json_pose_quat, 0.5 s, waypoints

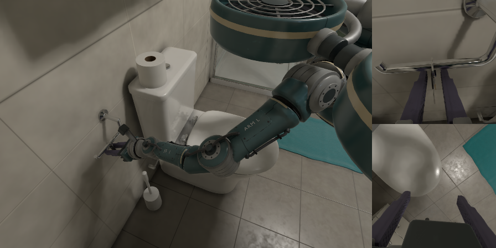R 305 -66 886, 0 0 -100, 0 -100 0, 80. L 308 665 674, 62 61 -50, 71 -71 1, 22. Camera -199 565 1277, 63 -25 -74, -38 -93 -1
{"right": {"position": [0.305, -0.066, 0.886], "rotation": [0.000, 1.000, 0.000, 0.000], "gripper": 0.080}, "left": {"position": [0.308, 0.665, 0.674], "rotation": [0.190, -0.799, -0.332, -0.465], "gripper": 0.022}}

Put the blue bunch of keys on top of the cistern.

{"left": {"position": [0.308, 0.664, 0.674], "rotation": [0.189, -0.800, -0.330, -0.465], "gripper": 0.000}}
